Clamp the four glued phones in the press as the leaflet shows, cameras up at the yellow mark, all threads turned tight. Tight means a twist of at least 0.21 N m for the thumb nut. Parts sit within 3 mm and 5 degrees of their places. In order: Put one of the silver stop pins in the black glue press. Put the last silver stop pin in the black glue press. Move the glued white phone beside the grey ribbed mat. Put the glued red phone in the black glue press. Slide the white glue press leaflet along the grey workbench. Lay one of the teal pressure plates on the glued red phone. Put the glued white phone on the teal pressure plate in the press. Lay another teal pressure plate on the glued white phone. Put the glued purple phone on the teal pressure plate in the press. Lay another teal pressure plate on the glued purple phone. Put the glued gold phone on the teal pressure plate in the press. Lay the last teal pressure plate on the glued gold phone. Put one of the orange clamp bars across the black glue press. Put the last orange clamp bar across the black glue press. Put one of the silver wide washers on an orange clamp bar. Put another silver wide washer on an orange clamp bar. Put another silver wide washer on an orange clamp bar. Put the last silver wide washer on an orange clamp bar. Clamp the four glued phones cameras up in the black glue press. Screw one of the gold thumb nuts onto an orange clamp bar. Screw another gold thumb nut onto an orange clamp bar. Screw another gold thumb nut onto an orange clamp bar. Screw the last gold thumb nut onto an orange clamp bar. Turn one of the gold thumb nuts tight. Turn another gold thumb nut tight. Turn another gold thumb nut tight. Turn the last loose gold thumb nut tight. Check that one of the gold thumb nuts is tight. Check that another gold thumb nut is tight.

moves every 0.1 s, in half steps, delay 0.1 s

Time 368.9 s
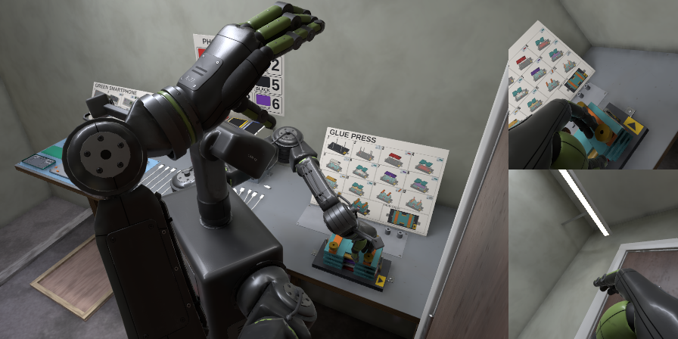C534 R507536354572539557533408522096t515488623i521606624m504606625r487607622l472604602e488601284 L570701436501600500425501434034t514476624i523424626m507430626r490460566l478461560e520637486

L549500465i500508499
L538498502i500503499m500506498
L518498540m500503499
L486498558i500499500m500501500e472492547
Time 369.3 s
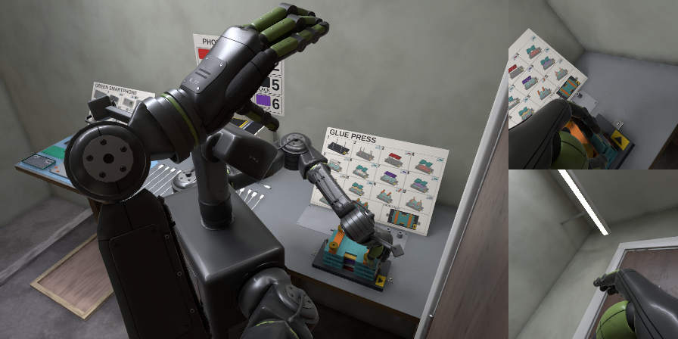C534 R507536353572539558533408522096t515488623i521606624m504606625r487607622l472604602e488601284 L578701434500600500425500434030t515476624i523431625m506431625r490460566l478461560e522638484

L460500552e470492546
L447500526e479492531
L455498499t492494499
L485500466t497497500
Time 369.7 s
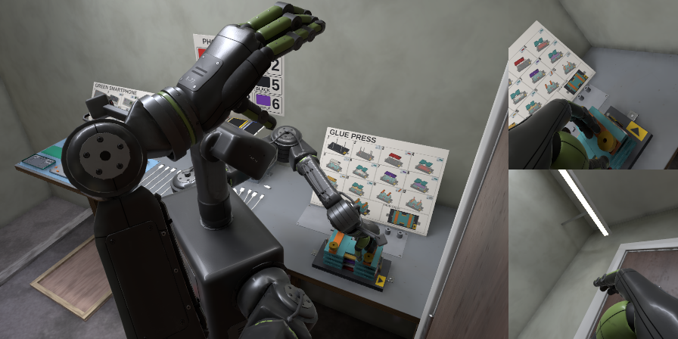C534 R506536354572539557533408522096t515488623i521606624m504606625r487607622l472604602e487601284 L569701440501600500425501434031t515477624i523430625m506431625r490460566l478461560e518637491

L516500447t500499500
L542500447t501500500
L547500463i501508499
L538498502i500503500
